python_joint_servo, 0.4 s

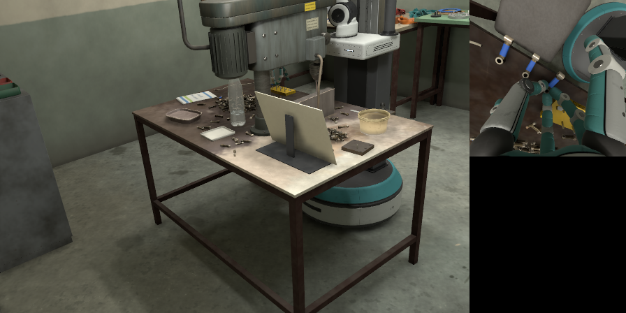R joints 71 39 125 1 16 -141, 195 -377 28, 1 0 -100, 36 93 0, 6, tips 0 -12 147, 89 -29 145, 7 8 146, -7 9 146, -89 -29 145. Torso joints 659. Base. Camera 1808 1488 728, -51 -75 -42, -80 60 -9
arm.servo_j([1.231, 0.674, 2.190, 0.024, 0.275, -2.453])
arm.gripper.move(0.006)
arm.move_thumb(0.000, -0.012, 0.147)
arm.move_index(0.089, -0.029, 0.145)
arm.move_middle(0.007, 0.008, 0.146)
arm.move_ring(-0.007, 0.009, 0.146)
arm.move_little(-0.089, -0.029, 0.145)
torso.move(0.659)
base.move(0.000, 0.000, 0.000)

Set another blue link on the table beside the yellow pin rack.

arm.servo_j([1.227, 0.713, 2.178, -0.008, 0.247, -2.424])
arm.gripper.move(0.000)
arm.move_thumb(0.000, 0.000, 0.140)
arm.move_index(0.090, -0.029, 0.145)
arm.move_middle(0.004, 0.002, 0.142)
arm.move_ring(-0.003, -0.002, 0.140)
